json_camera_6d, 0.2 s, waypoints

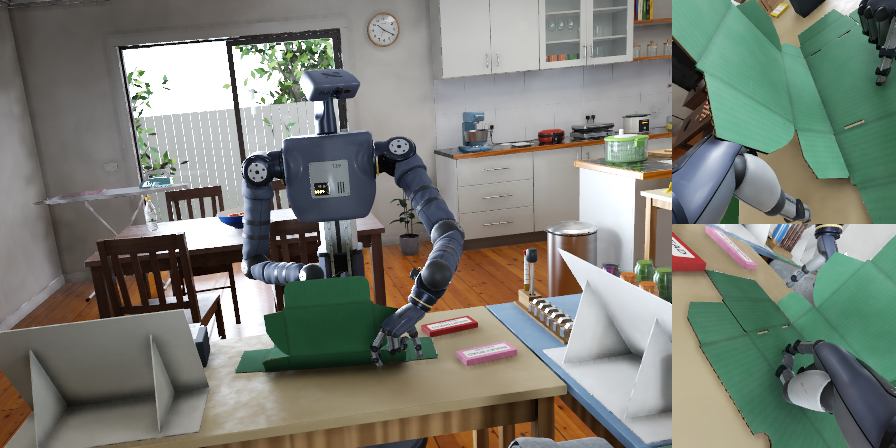R 23 337 1559, 19 98 3, 42 -5 -91, 0, tips 33 78 94, 29 110 122, 5 41 64, -10 37 59, -22 38 55. L 151 319 1337, 9 97 21, 97 -14 19, 88, tips 15 5 125, 24 -99 126, 6 -99 125, -10 -40 66, -22 -39 60. Base. Camera 659, -9 -97 -21
{"right": {"position": [0.023, 0.337, 1.559], "rotation": [0.888, -0.187, 0.421, 0.419, -0.051, -0.907], "gripper": 0.000, "thumb": [0.033, 0.078, 0.094], "index": [0.029, 0.110, 0.122], "middle": [0.005, 0.041, 0.064], "ring": [-0.010, 0.037, 0.059], "little": [-0.022, 0.038, 0.055]}, "left": {"position": [0.151, 0.319, 1.337], "rotation": [-0.216, -0.186, 0.959, 0.972, -0.135, 0.193], "gripper": 0.088, "thumb": [0.015, 0.005, 0.125], "index": [0.024, -0.099, 0.126], "middle": [0.006, -0.099, 0.125], "ring": [-0.010, -0.040, 0.066], "little": [-0.022, -0.039, 0.060]}, "base": [0.000, 0.000, 0.000]}

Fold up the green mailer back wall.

{"right": {"position": [0.021, 0.350, 1.566], "rotation": [0.889, -0.174, 0.423, 0.431, 0.009, -0.902], "gripper": 0.000, "thumb": [0.033, 0.078, 0.094], "index": [0.027, 0.089, 0.127], "middle": [0.005, 0.040, 0.065], "ring": [-0.010, 0.037, 0.058], "little": [-0.022, 0.037, 0.055]}, "left": {"position": [0.148, 0.314, 1.361], "rotation": [-0.171, -0.192, 0.966, 0.978, -0.155, 0.142], "gripper": 0.089, "thumb": [0.015, 0.004, 0.124], "index": [0.024, -0.099, 0.125], "middle": [0.006, -0.099, 0.125], "ring": [-0.010, -0.040, 0.066], "little": [-0.022, -0.039, 0.060]}, "base": [0.000, 0.000, 0.000]}
